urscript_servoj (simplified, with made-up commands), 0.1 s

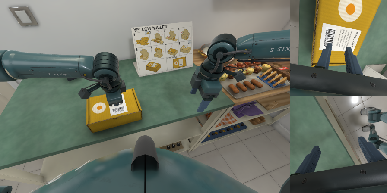R joints 117 46 -123 114 -78 72 -30, 414 -204 163, 0 -1 -100, -100 -1 0, 84. L joints 92 36 -98 118 -109 87 13, 434 124 142, 29 11 -95, 90 30 31, 29. Torso joints 455. Base. Head 0 48. Camera 108 0 521, 67 0 -74, 0 -100 0
right: servoj([2.0389, 0.8091, -2.1454, 1.9917, -1.3619, 1.2515, -0.5207])
right: rq_move(60)
left: servoj([1.6079, 0.6199, -1.7157, 2.0552, -1.9094, 1.5260, 0.2187])
left: rq_move(188)
set_torso([0.455])
set_base([0.000, 0.000, 0.0000])
set_head([0.0000, 0.8369])

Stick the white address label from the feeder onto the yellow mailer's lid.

right: servoj([2.0401, 0.8106, -2.1455, 1.9943, -1.3624, 1.2519, -0.5196])
left: servoj([1.5347, 0.6222, -1.6737, 1.7630, -1.6791, 1.4507, -0.0902])
set_base([0.000, 0.000, 0.0002])
set_head([-0.0010, 0.8347])
